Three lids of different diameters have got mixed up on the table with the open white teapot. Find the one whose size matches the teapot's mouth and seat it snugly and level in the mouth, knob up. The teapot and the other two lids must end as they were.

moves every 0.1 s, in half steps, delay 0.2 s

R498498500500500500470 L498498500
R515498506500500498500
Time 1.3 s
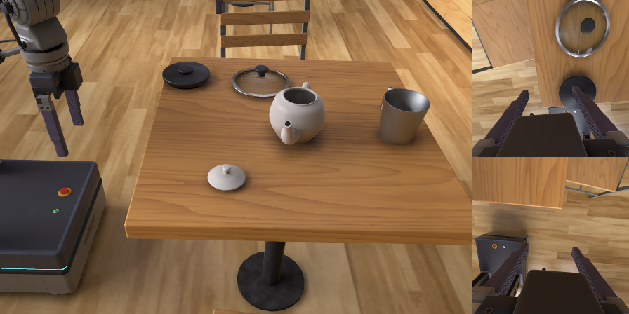C539 R427618403500600500499500400080e406555417 L489618567500600500499500400080e464555567

R538498515499500494500
R568498527501500490500
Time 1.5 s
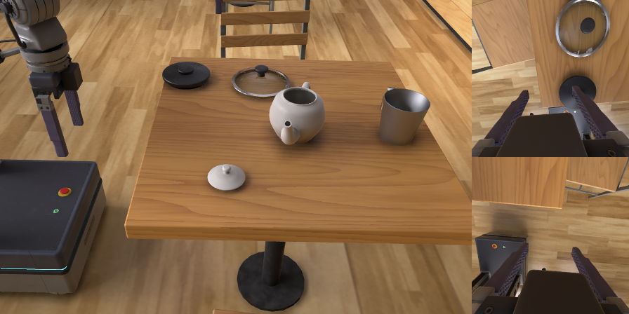C539 R428618403500600500499500400080e406555417 L489618567500600500499500400080e464555567

R587496535500502486500 L500498502
R600496537500502484500
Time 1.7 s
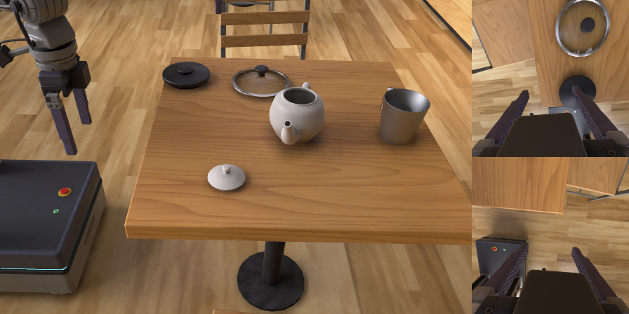C539 R433618405502600500499500400078e409555418 L489618567500600500499500400080e464555567

R600494537500502484500
R602494539500502484500
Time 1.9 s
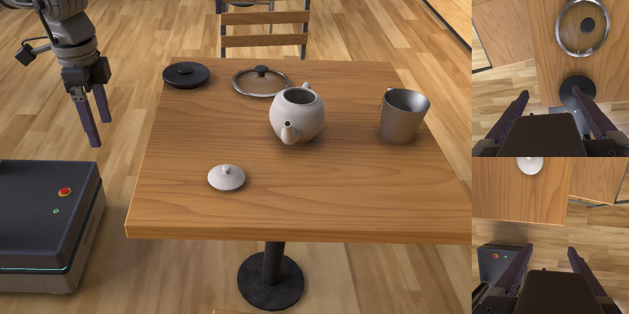C539 R443618409507600500498500400060e414555421 L489618567500600500499500400080e464555567

R600492539500502484500
R602492539500500484500
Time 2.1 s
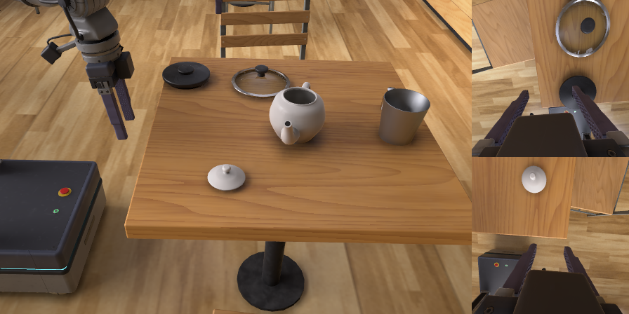C539 R453618412513599499498500400050e421555423 L489618567500600500499500400080e464555567

R602490537500500484500
R600490537500502484500
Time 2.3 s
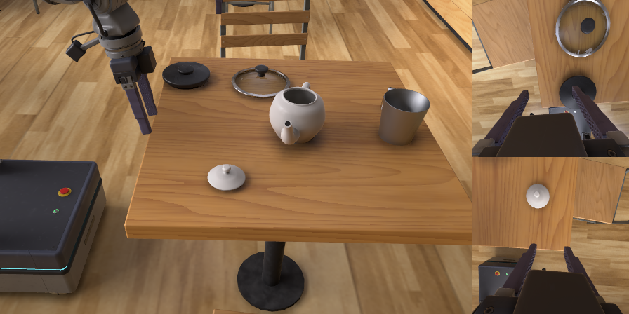C539 R464617416518598499497500400050e428555426 L489618567500600500499500400080e464555567

R600488537500502484500
R591488534500502484500
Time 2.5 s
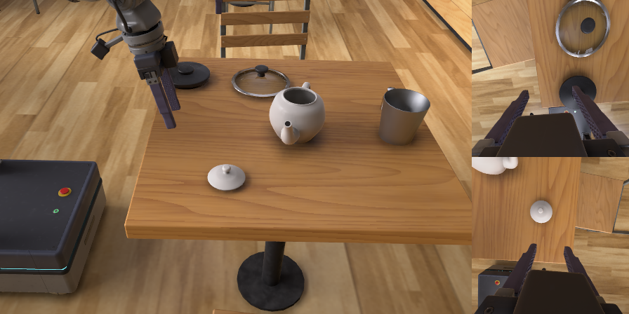C539 R475616420523597499497500400050e435555429 L489618567500600500499500400080e464555567

R583488531500500486500
R564490524500500488500
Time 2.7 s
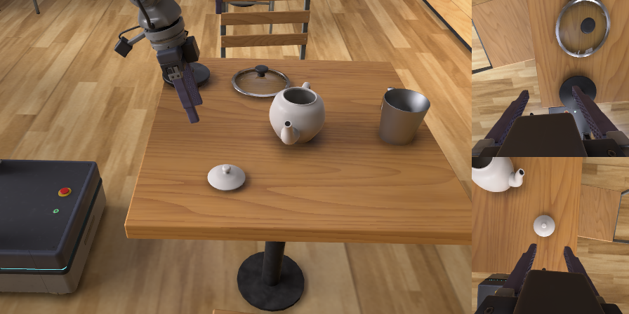C539 R485615424529596499496500400050e442555433 L489618567500600500499500400080e464555567

R545490518
R524494511499500494500
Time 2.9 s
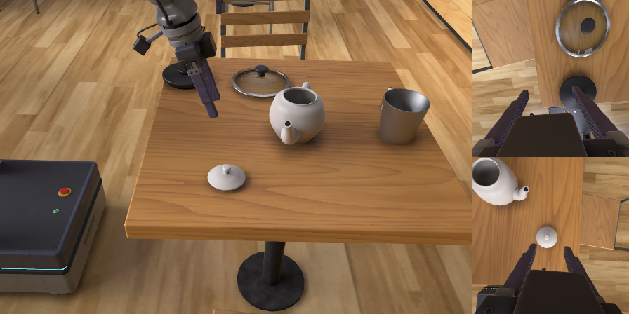C539 R494615427533594499496500400050e448555435 L489618567500600500499500400080e464555567

hold
hold
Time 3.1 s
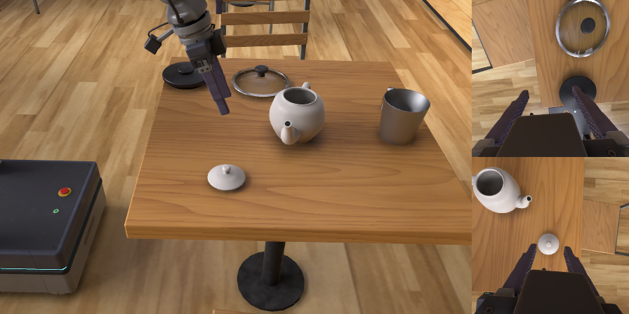C539 R498614428535594499496500400050e451555437 L490618567500600500499500400080e464555567

hold
R498500500 L498502500
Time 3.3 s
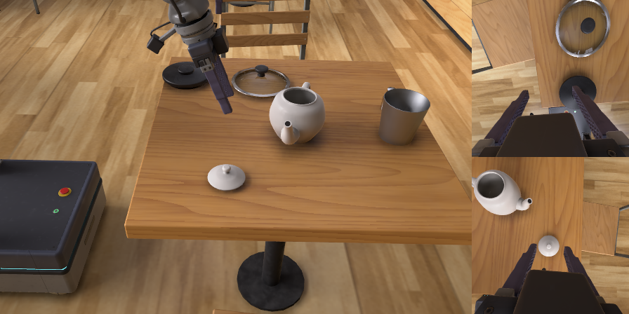C539 R498614429536593498496500400050e452555437 L489618567500600500499500400080e464555567

R498510500e500514500 L498510500e500514500
R498524500e502528500 L498524500e500528500
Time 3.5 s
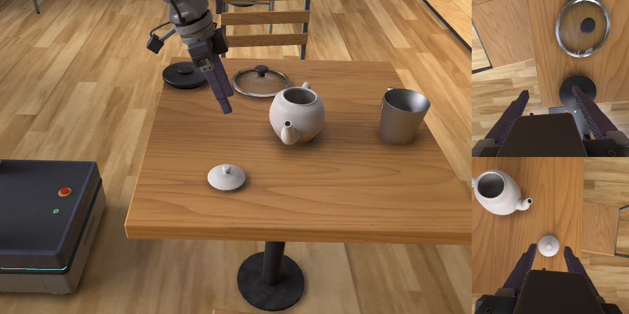C539 R498614429536593498496500400050e452555437 L489618567500600500499500400080e464555567

R498538500e504538499 L498538500e500538500
R500550500e506546499 L500550500e500546500
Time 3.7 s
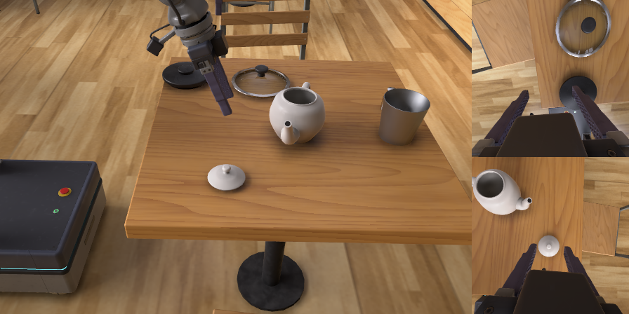C539 R498616429536593498496500400050e452556437 L489620567500600500499500400080e464556567

R500560500e512548498 L500560500e500548500
R498556500e508546499 L498556500e500546500
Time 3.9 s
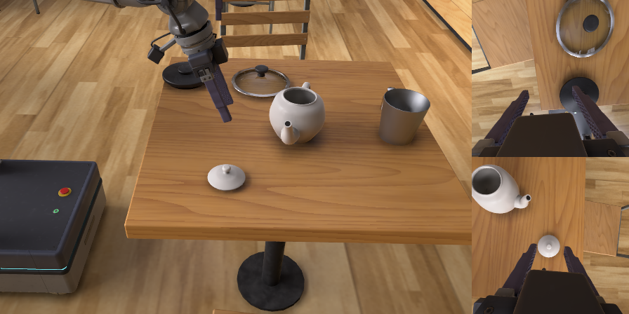C539 R498620429536593498496500400050e452560437 L489624567500600500499500400080e464560567

R498554502e504546499 L498556500e498546500
R498556500e502546500 L498558500e500546500
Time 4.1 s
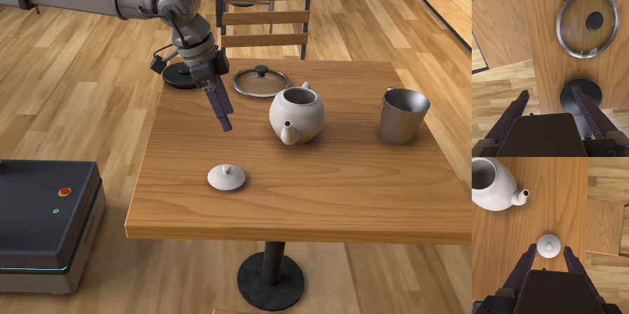C539 R498627428534594498496500400050e453568437 L490631567500600500499500400080e464568567

R498552500e502546500 L498556500e500546500
R498554500e502546500 L498556500e500546500
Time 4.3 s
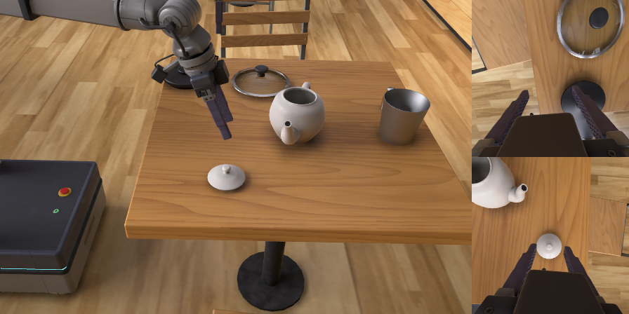C539 R498631429534594498496500400050e453570437 L489634567500600500499500400080e464570567

R498552500e502546500 L498556500e500546500
R500554500e504546499 L500556500e500546500
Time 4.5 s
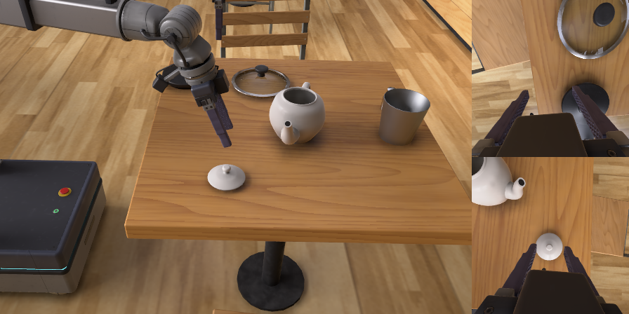C539 R498636428534594498496500400050e453575437 L489639567500600500499500400080e464575567

R498554500e504546499 L500556500e500546500
R498552500e502546500 L498554500e500546500
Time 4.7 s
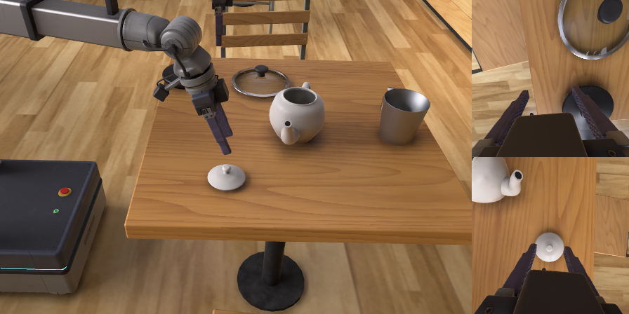C539 R498641428535594498496500400050e453580437 L489644567500600500499500400080e464580567

R498544502e496546501 L498546502e498546500
R500530500e494536501 L498534502e500536500
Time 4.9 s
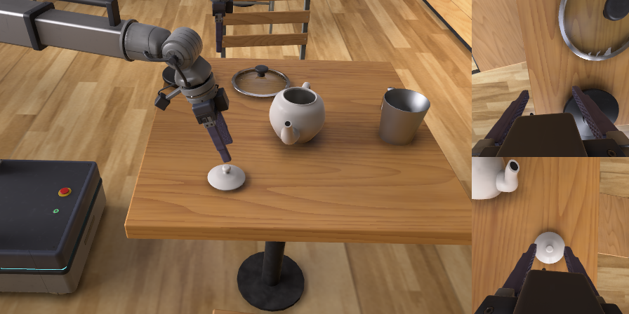C539 R498646428534594498496500400050e453585437 L490649567500600500499500400080e464585567

R498514500
hold
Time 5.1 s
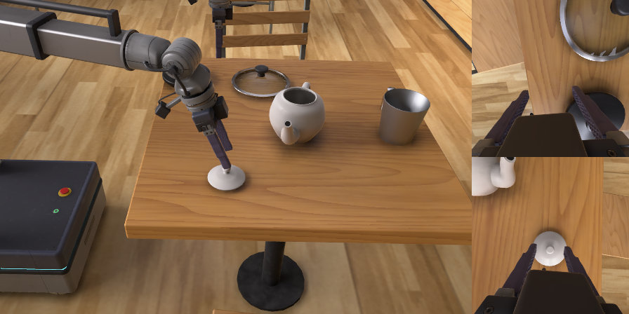C539 R498650429536593498496500400050e452590437 L489654567500600500499500400080e464590567

L498496500
hold
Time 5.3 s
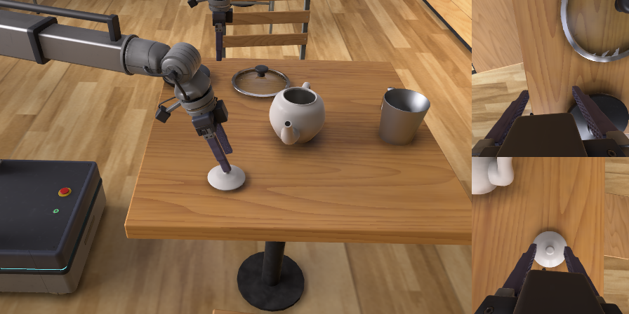C539 R498651428536593498496500400050e452593437 L489655567500600500499500400080e464593567

hold
hold
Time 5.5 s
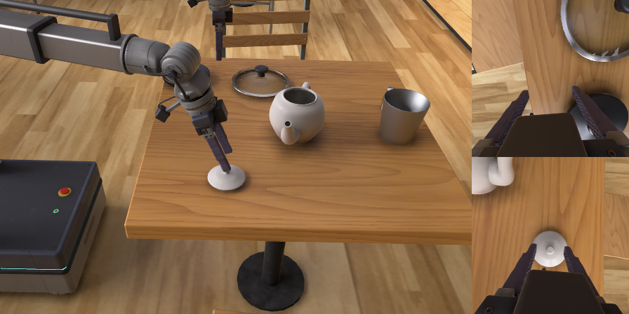C539 R498651428536593498496500400050e452593437 L489655567500600500499500400080e464593567

R498506500e502508500 L498506500e500508500
R500520500e502522500 L498520500e500522500
R500532500e502534500 L500532500e500534500
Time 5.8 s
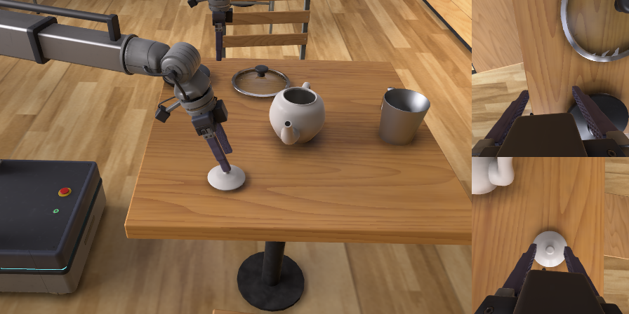C539 R498651428536593498496500400050e452593437 L489655567500600500499500400080e464593567

R500530500e502532500 L500530500e500532500
R498516500e500520500 L498516500e500520500
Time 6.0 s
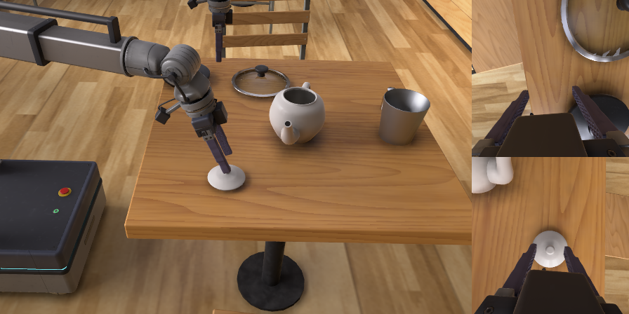C539 R498653428536593498496500400050e452595437 L489657567500600500499500400080e464595567

hold
hold
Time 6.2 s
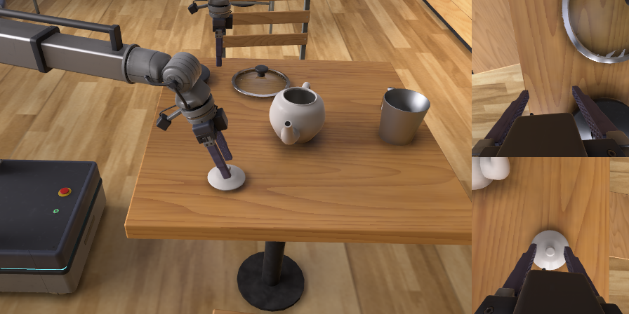C539 R498658428536593498496500400050e452599437 L490662567500600500499500400080e464599567

hold
L500498500
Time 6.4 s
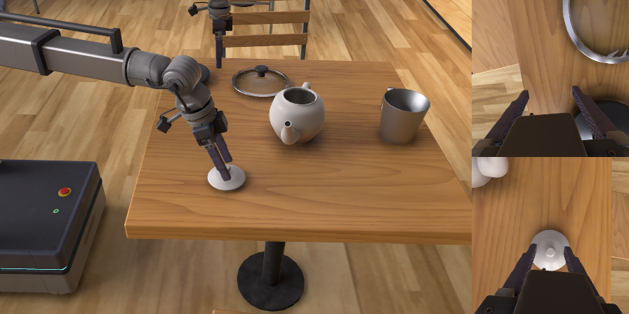C539 R498658428536593498496500400050e452599437 L489662567500600500499500400080e464599567

hold
R498498500
R496498501500500500493
